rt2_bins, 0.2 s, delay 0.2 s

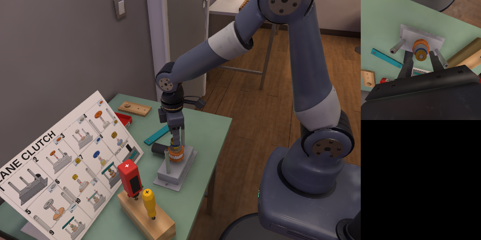R 477 33 960, -1 0 -100, -58 82 0, 45. Base. Camera 204 578 1533, 32 -70 -64, -92 -40 -3

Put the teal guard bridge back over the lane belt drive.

0 151 109 121 130 129 150 145 128 128 128
